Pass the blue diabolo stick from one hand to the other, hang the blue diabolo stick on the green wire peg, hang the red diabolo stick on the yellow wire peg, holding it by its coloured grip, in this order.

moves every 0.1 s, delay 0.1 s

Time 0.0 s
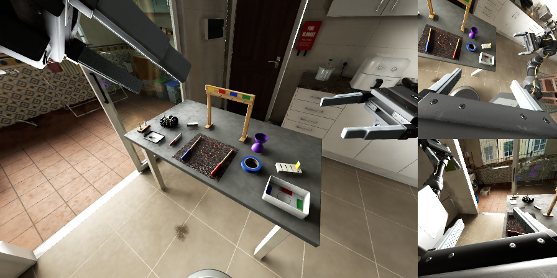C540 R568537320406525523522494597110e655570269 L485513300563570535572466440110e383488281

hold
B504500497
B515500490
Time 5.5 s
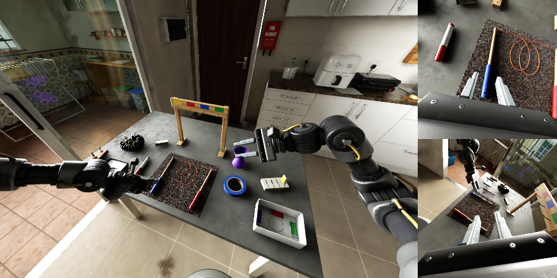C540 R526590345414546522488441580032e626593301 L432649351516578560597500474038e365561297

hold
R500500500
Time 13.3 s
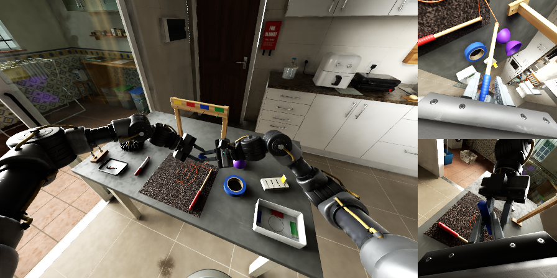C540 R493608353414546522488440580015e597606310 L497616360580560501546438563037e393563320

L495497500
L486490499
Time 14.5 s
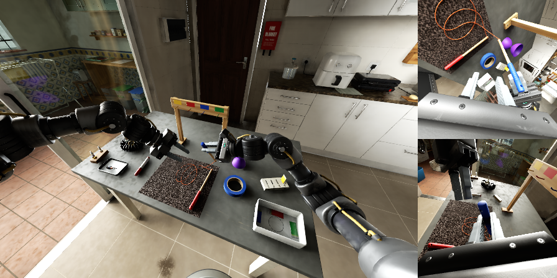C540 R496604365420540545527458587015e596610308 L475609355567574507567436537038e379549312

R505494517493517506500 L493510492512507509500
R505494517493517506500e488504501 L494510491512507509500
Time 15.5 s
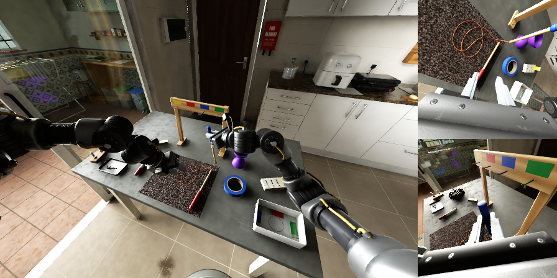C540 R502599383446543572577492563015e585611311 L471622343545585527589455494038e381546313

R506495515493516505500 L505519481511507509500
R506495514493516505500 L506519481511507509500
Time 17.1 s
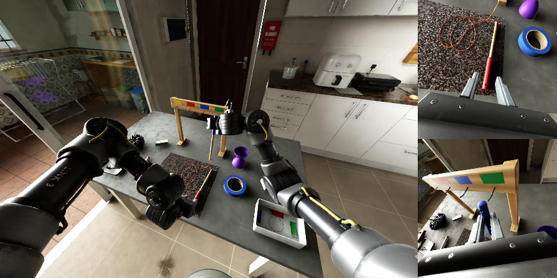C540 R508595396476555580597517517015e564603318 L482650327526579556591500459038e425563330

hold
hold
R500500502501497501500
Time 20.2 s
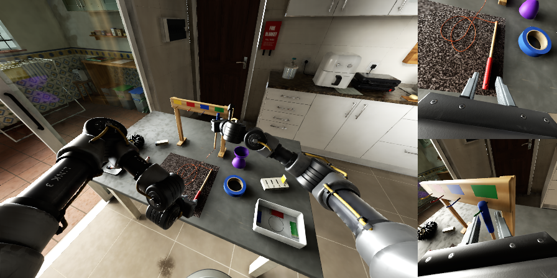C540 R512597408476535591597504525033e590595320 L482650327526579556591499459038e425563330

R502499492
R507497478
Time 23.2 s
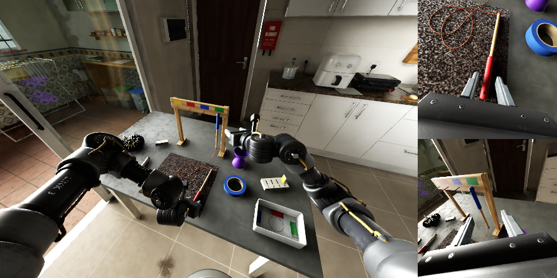C540 R529593382476535591597504525061e601609306 L485661332524579557591501460038e420575327

hold
L500500499500500500463
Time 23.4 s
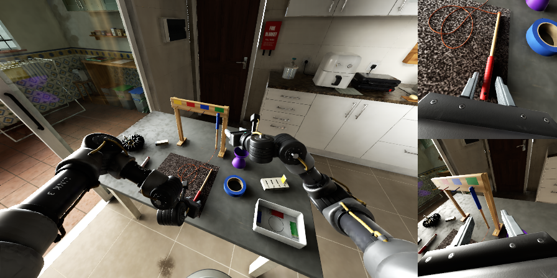C540 R529593382476535591597504525061e601609306 L485661332524579557591501460038e419575326

hold
hold
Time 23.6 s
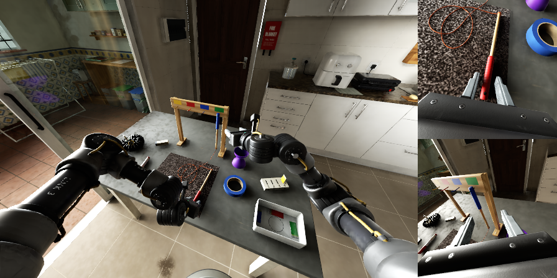C540 R529593382476535591597504525061e601609306 L485661331524579557591501460028e419575326

hold
hold
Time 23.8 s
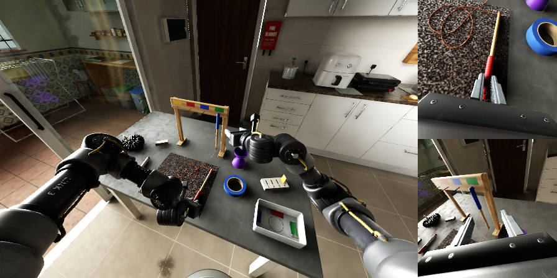C540 R529593382476535591597504525061e601609306 L485661331524579557591501460015e419575326

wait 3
L500486501499499499500
L499471503499497498500
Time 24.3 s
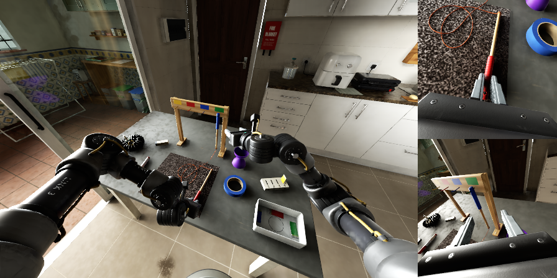C540 R529593382476535591597504525061e601609306 L485661331524579557591501460015e419575326

L495458510497491494500
L491456517494484489500e491457504
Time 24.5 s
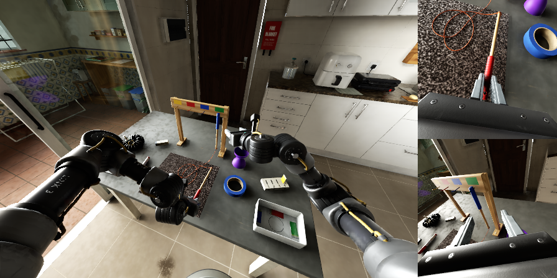C540 R529593382476535591597504525061e601609306 L485656332525579556592499461015e420571327

Re500500500 L488457525492476484500e476458500
L485461529490472481500e466467494
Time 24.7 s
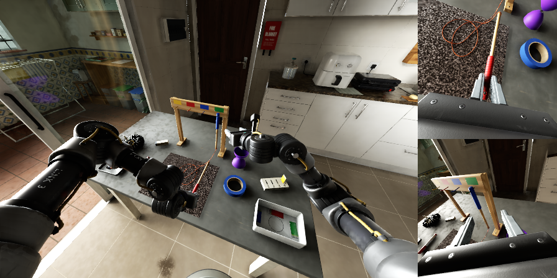C540 R529593382476535591597504525061e600609307 L483647335525579556595491471015e418562329

L485465531490471480500e464472490
L485468531490471480500e465479489
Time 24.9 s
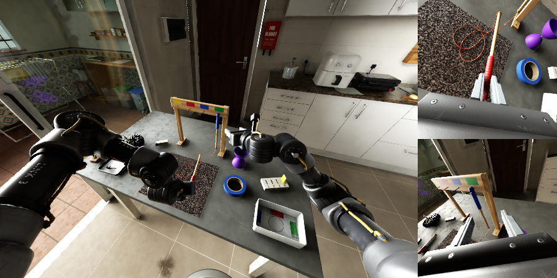C540 R529593382476535591597504524061e600609306 L480639341524580555597477491015e412555328

L486469531490471480500e469481489
L486471531490471480500e473484489
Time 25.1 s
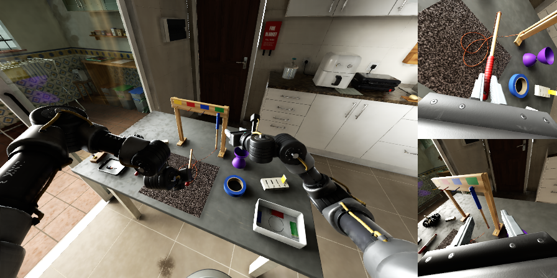C540 R529593382476535591597504525061e601609306 L477632347524580555592463513015e405551326

L486473532490471480500
L485475532490470480500
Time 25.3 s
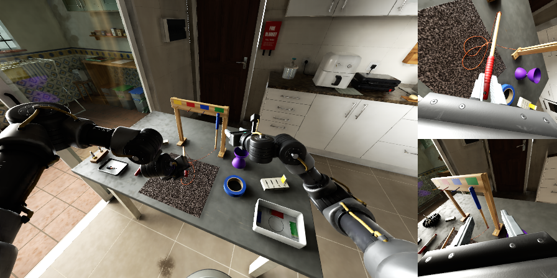C540 R529593382476535591597504525061e601609306 L474626353525581554581453534015e399547323

L485476532490470480500
L486476532490470481500
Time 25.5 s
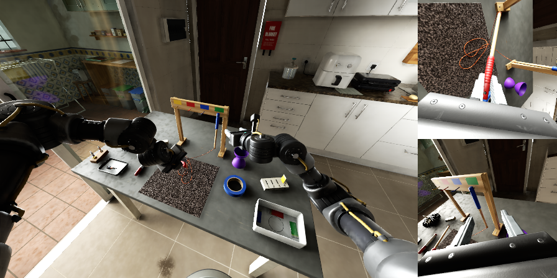C540 R529593382476535591597504525061e601609306 L471621360525581553564445554015e395545321

L486475533490470481500
L486476534490470481500
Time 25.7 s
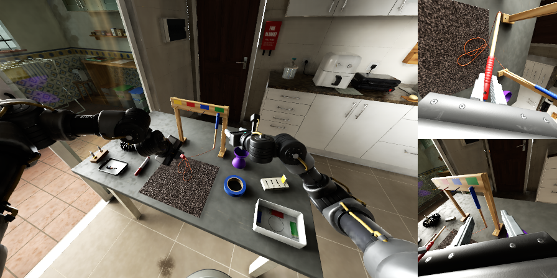C540 R529593382476535591597504525061e601609306 L468616367525582552543442569015e392544319

L486477533490470482500e498492498
L486478534490470481500e502491500
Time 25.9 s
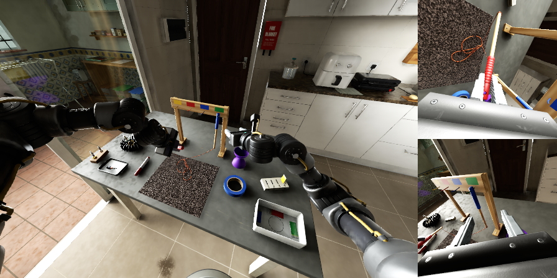C540 R529593382476535591597504525061e601609306 L465611373525582552519444580015e391543319

L487478535490470481500e503495501
L488480535490470482500e508498504
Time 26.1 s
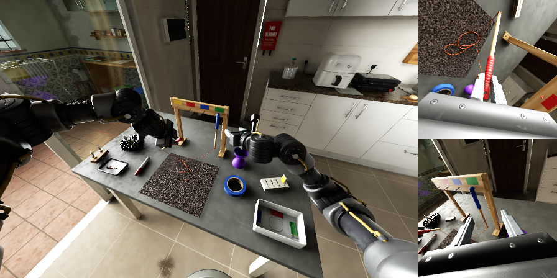C540 R529593382476535591597504525061e601609306 L462607380525583551494449586015e391541318

L488481537490469482500e512497506
L488482537490469482500
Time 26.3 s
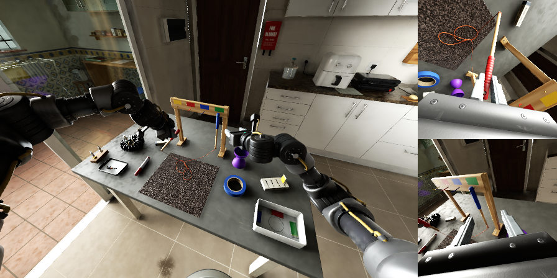C540 R529593382476535591597504525061e601609306 L460603388525583550469458585015e392541319

L489484536491471484500
L490486533492474485500
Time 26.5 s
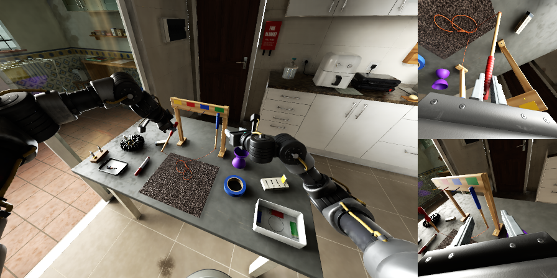C540 R529593382476535591597504525061e601609306 L457599395525584549446470579015e395540320

L491488530493477487500
L492490526493479488500
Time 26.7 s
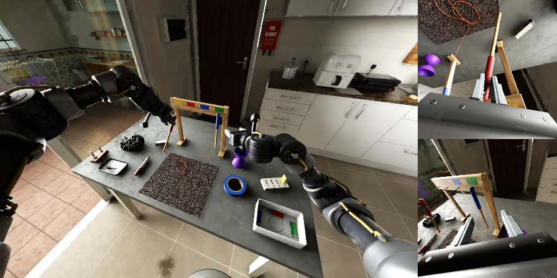C540 R529593382476535591597504524061e601609306 L455596402525584548430481568015e399540322

L494492522494482490500
L496493517496486492500
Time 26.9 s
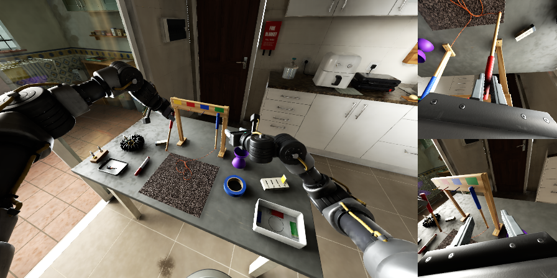C540 R529593382476535591597504524061e601609306 L453594408525584548419491558015e403539324

L497495513497490495500
L497496509498493496500
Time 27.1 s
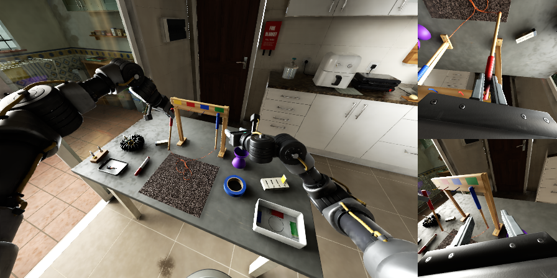C540 R529593382476535591597504524061e601609306 L452593411525584547413498549015e407539325

L499498506499496498500
L500500505
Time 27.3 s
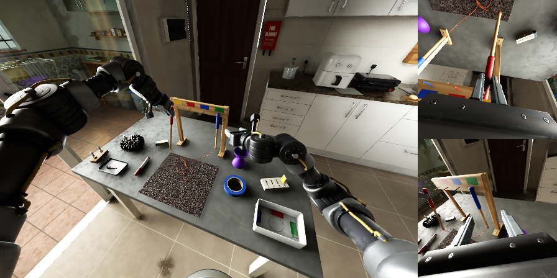C540 R529593382476535591597504524061e601609306 L452592414525585547410502544015e409538326

hold
hold
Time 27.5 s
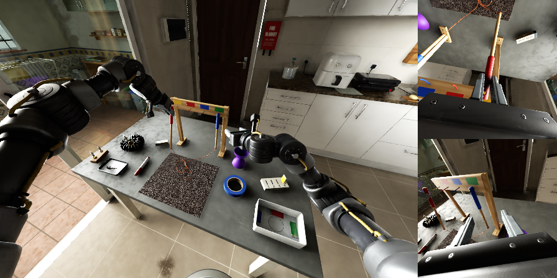C540 R529593382476535591597504525061e601609306 L452592415525585547410503543015e411538326

hold
hold
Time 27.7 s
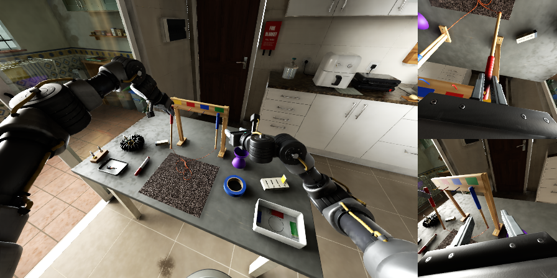C540 R529593382476535591597504525061e601609306 L452592415525585547410502543015e411538326

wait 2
L500502501499499500500
L501503502498499500500
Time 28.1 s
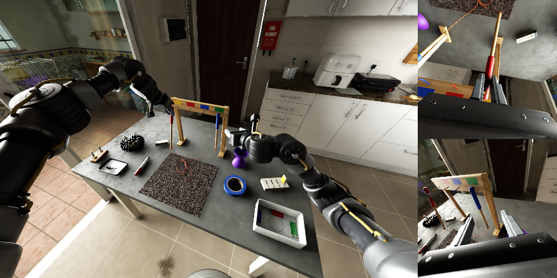C540 R529593382476535591597504525061e601609306 L452592415525584547410502543015e411538326

L502504504
L503503506500499501500
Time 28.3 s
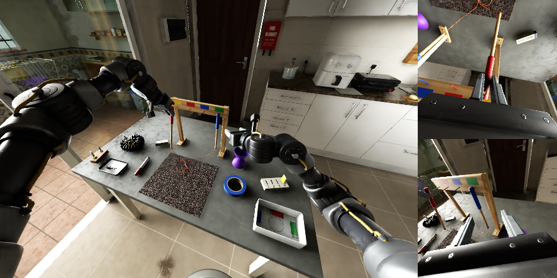C540 R529593382476535591597504525061e601609306 L452593415525585546409503542015e413538327

L502502506
L502501505
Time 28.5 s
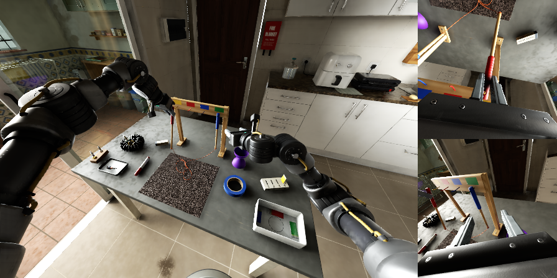C540 R529593382476535591597504525061e601609306 L452594417524585546409503542015e415539327

L502501505
L502502505
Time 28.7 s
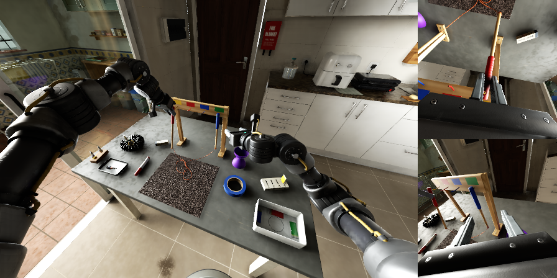C540 R529593382476535591597504525061e601609306 L453594418524585547409502541015e417539328

L502503506
L503503507
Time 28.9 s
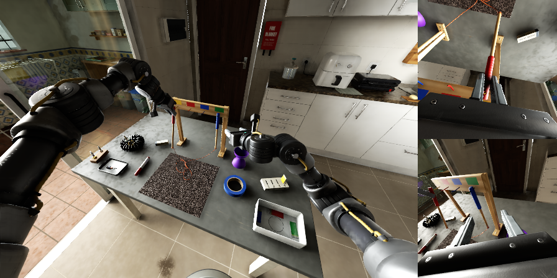C540 R529593382476535591597504525061e601609306 L453594419524585547409503542015e419539328

L503503508503500499500
L503503509507500497500
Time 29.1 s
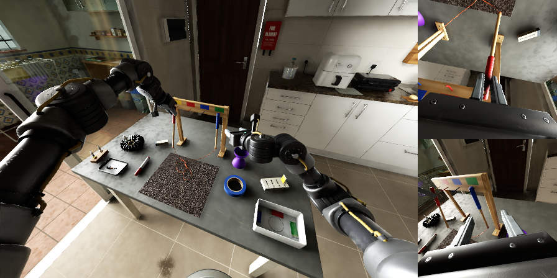C540 R529593382476535591597504525061e601609306 L454595420524585546409503542015e422539329

L503503510512500495500
L503502510514501494500
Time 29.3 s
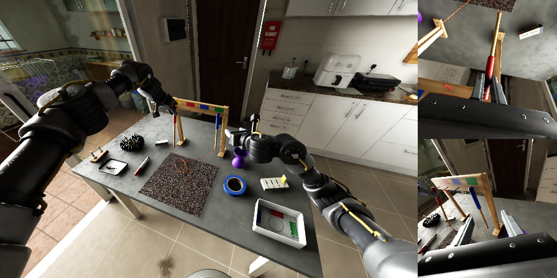C540 R529593382476535591597504525061e600609306 L454596422525583550409502541015e419541329

L504501510513501495500
L505500509511500496500
